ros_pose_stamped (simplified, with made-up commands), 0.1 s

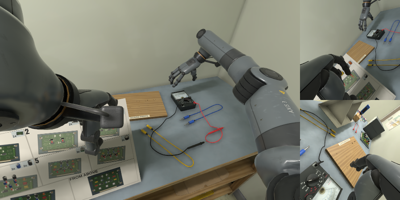R 679 -407 133, 22 -1 -97, -2 100 -1, 96, tips 17 -21 117, 30 113 120, 6 115 120, -19 115 116. L 335 12 282, 0 1 -100, -94 34 1, 29, tips 17 -15 108, 27 -77 109, 6 -44 75, -13 -40 67. Base. Head -18 39. Camera 132 -27 518, 74 -25 -63, -32 -95 0
right_pose: {position: {x: 0.6785, y: -0.4074, z: 0.1330}, orientation: {x: -0.009, y: 0.994, z: -0.006, w: 0.112}}
right_gripper: {position: 0.0960}
right_thumb: {thumb_x: 0.0168, thumb_y: -0.0209, thumb_z: 0.1171}
right_index: {index_x: 0.0298, index_y: 0.1130, index_z: 0.1204}
right_middle: {middle_x: 0.0056, middle_y: 0.1150, middle_z: 0.1203}
right_ring: {ring_x: -0.0188, ring_y: 0.1146, ring_z: 0.1162}
left_pose: {position: {x: 0.3345, y: 0.0118, z: 0.2824}, orientation: {x: -0.575, y: 0.818, z: 0.003, w: 0.000}}
left_gripper: {position: 0.0287}
left_thumb: {thumb_x: 0.0174, thumb_y: -0.0155, thumb_z: 0.1076}
left_index: {index_x: 0.0268, index_y: -0.0775, index_z: 0.1089}
left_middle: {middle_x: 0.0056, middle_y: -0.0440, middle_z: 0.0747}
left_ring: {ring_x: -0.0131, ring_y: -0.0404, ring_z: 0.0667}
base: {forward: 0.0000, left: 0.0000, turn_left: 0.000}
head: {pan: -0.321, tilt: 0.679}

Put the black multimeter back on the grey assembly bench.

right_pose: {position: {x: 0.6787, y: -0.4075, z: 0.1448}, orientation: {x: -0.009, y: 0.994, z: -0.006, w: 0.111}}
right_thumb: {thumb_x: 0.0165, thumb_y: -0.0217, thumb_z: 0.1173}
right_index: {index_x: 0.0302, index_y: 0.1174, index_z: 0.1177}
right_middle: {middle_x: 0.0056, middle_y: 0.1151, middle_z: 0.1202}
right_ring: {ring_x: -0.0185, ring_y: 0.1144, ring_z: 0.1166}
left_pose: {position: {x: 0.3346, y: 0.0115, z: 0.2827}, orientation: {x: -0.575, y: 0.818, z: 0.003, w: 0.000}}
left_gripper: {position: 0.0288}
left_thumb: {thumb_x: 0.0174, thumb_y: -0.0153, thumb_z: 0.1075}
left_index: {index_x: 0.0268, index_y: -0.0774, index_z: 0.1089}
left_middle: {middle_x: 0.0056, middle_y: -0.0440, middle_z: 0.0748}
left_ring: {ring_x: -0.0132, ring_y: -0.0406, ring_z: 0.0668}
